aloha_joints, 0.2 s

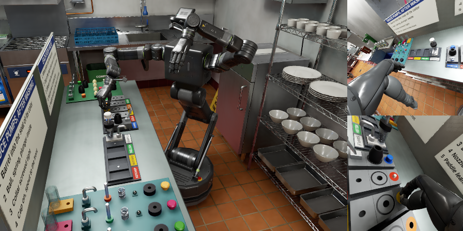R joints 83 62 -86 110 54 -63 57, 515 -272 956, 3 2 -100, 100 0 3, 2, tips 14 38 125, 24 56 127, 6 54 125, -10 43 56, -22 42 51. L joints 129 43 -83 102 92 -97 60, 438 166 1274, 0 0 -100, -100 0 0, 96, tips 15 12 123, 21 -106 124, 4 -106 125, -13 -107 122, -28 -104 102. Torso joints 305. Base. Camera 1510 761 1705, -75 -43 -50, -50 86 2
[2.251, 0.746, -1.451, 1.789, 1.600, -1.689, 1.045, 1.00, 0.015, 0.012, 0.123, 0.021, -0.106, 0.124, 0.004, -0.106, 0.125, -0.013, -0.107, 0.122, -0.028, -0.104, 0.102, 1.450, 1.084, -1.497, 1.928, 0.946, -1.101, 0.994, 0.02, 0.014, 0.038, 0.125, 0.024, 0.056, 0.127, 0.006, 0.054, 0.125, -0.010, 0.043, 0.056, -0.022, 0.042, 0.051, 0.305, 0.000, 0.000, 0.000]

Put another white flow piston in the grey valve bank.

[2.251, 0.746, -1.451, 1.788, 1.600, -1.689, 1.045, 1.00, 0.015, 0.012, 0.123, 0.021, -0.106, 0.124, 0.004, -0.106, 0.125, -0.013, -0.107, 0.122, -0.028, -0.104, 0.102, 1.447, 1.084, -1.499, 1.928, 0.943, -1.099, 0.996, 0.04, 0.014, 0.037, 0.125, 0.024, 0.057, 0.127, 0.006, 0.055, 0.125, -0.010, 0.044, 0.056, -0.021, 0.041, 0.052, 0.304, 0.000, 0.000, 0.000]
